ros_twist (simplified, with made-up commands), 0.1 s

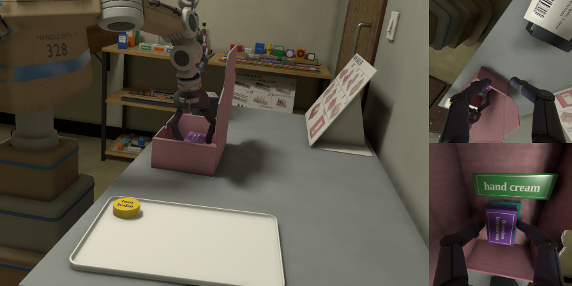R 452 28 821, 14 17 -98, -99 2 -14, 57, tips 0 -36 146, 0 37 147. L 384 258 950, 17 -31 -94, 72 69 -9, 33, tips 0 25 146, 0 -25 147. Base. Camera 641 -1088 1212, -11 94 -33, 98 15 10

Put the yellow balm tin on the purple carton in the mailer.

right_twist: {linear: {x: 0.000, y: 0.000, z: 0.000}, angular: {x: 0.00, y: 0.00, z: 0.00}}
right_gripper: {position: 0.062}
right_thumb: {thumb_x: 0.000, thumb_y: 0.000, thumb_z: 0.000}
right_index: {index_x: 0.000, index_y: 0.000, index_z: 0.000}
left_twist: {linear: {x: 0.000, y: 0.000, z: 0.000}, angular: {x: 0.00, y: 0.00, z: 0.00}}
left_gripper: {position: 0.034}
left_thumb: {thumb_x: 0.000, thumb_y: 0.000, thumb_z: 0.000}
left_index: {index_x: 0.000, index_y: 0.000, index_z: 0.000}
cmd_vel: {linear: {x: 0.000, y: 0.000}, angular: {z: 0.00}}
